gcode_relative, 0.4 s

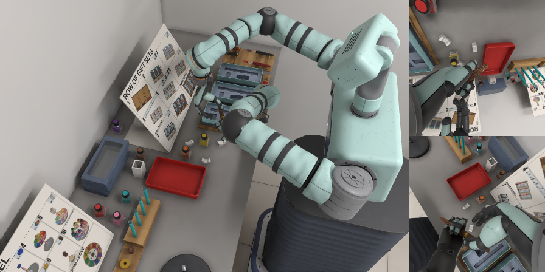R 458 -79 207, -71 2 -70, 68 28 -68, 36, tips 13 15 104, 20 63 105, 5 63 105. L 451 -28 185, 72 68 12, -31 16 94, 0, tips 50 -82 66, 19 -38 53, 5 -38 53. Base. Camera 278 723 1142, 16 -59 -79, -97 -26 0

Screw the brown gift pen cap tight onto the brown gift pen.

T1 G91 G1 X4.0 Y5.8 Z-13.1 A-15.4 B2.1 C10.7 S36.2
T2 G91 G1 X-0.7 Y7.3 Z7.0 A7.6 B-3.0 C3.8 S0.0
T2 M100 (thumb) 1.2 0.6 0.3
T2 M100 (index) -0.1 -1.7 2.7
T2 M100 (middle) -0.9 -2.1 3.9
